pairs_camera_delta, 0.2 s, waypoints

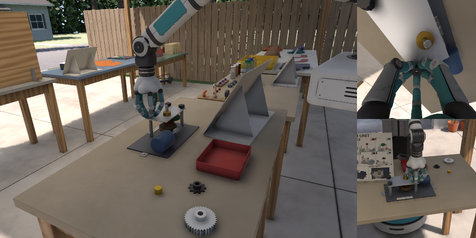R -111 -23 949, 3 93 37, -37 35 -86, 21, tips 0 -18 147, 18 -6 146, 11 15 146, -10 15 146, -18 -6 146. Camera 438, -3 -93 -37

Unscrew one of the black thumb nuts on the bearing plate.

position x=+0 y=-1 z=+0 rotation rx=-0.7 ry=-24.8 rz=-10.0 grip=-15 thumb thumb_x=+0 thumb_y=+13 thumb_z=-7 index index_x=-17 index_y=+5 index_z=-10 middle middle_x=-10 middle_y=-16 middle_z=-10 ring ring_x=+10 ring_y=-15 ring_z=-10 little little_x=+15 little_y=+7 little_z=-9
